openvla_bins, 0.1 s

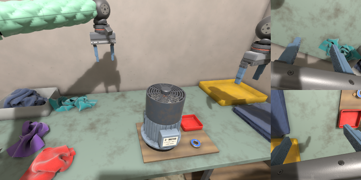R 500 -50 589, 0 87 50, -94 18 -31, 110. L -150 -157 655, -1 86 50, -95 15 -27, 62. Camera 568, 0 -86 -50

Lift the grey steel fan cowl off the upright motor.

128 128 128 128 128 128 255 145 133 120 128 130 129 144
